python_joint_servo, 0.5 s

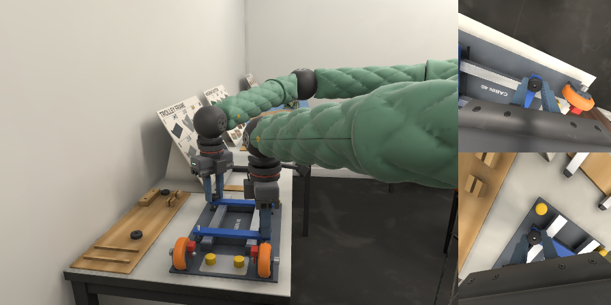R joints 90 17 -96 82 -90 84 -73, 852 76 850, 0 0 -100, -66 -75 0, 26. L joints 101 52 -110 115 91 -76 73, 697 234 852, 0 0 -100, -18 98 0, 26. Torso joints 577. Base. Camera 645 860 1218, 19 -94 -29, -98 -19 -3
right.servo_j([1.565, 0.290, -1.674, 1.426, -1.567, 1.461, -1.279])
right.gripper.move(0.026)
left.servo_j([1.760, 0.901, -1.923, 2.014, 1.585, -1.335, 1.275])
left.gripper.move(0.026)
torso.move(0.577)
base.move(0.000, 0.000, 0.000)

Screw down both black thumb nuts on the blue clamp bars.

right.servo_j([1.580, 0.291, -1.689, 1.429, -1.550, 1.450, -0.148])
right.gripper.move(0.000)
left.servo_j([1.769, 0.901, -1.927, 2.015, 1.587, -1.337, 0.143])
left.gripper.move(0.000)
torso.move(0.573)
